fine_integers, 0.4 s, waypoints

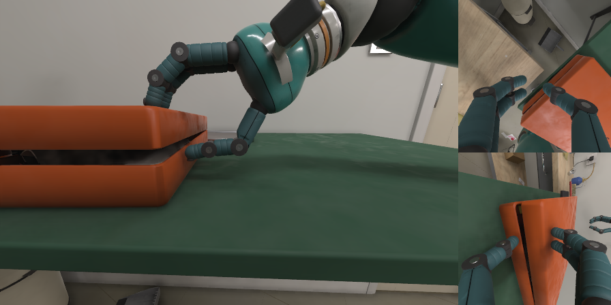R 353 109 968, -22 83 -52, -4 53 85, 50, tips 0 -34 145, 12 33 147, -12 33 147. L 365 615 1069, -1 0 -100, 76 -65 -1, 25, tips 0 22 145, 12 -20 147, -12 -20 147. Base. Head 12 14. Camera 190 19 981, 95 19 -25, 20 -98 0
35257,10871,96828,2075,-25879,-14358,4970,0,-3364,14513,1151,3302,14661,-1152,3330,14705,36472,61479,106918,-28503,-13185,164,2463,0,2165,14548,1151,-2027,14668,-1152,-1989,14672,0,0,0,2021,2483

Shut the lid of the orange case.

35259,10846,96327,1994,-25828,-14293,4978,0,-3350,14517,1151,3302,14674,-1152,3297,14680,36470,61478,106919,-28551,-13079,147,2464,0,2143,14543,1151,-2015,14673,-1152,-2083,14680,-14,41,-1,2017,2484
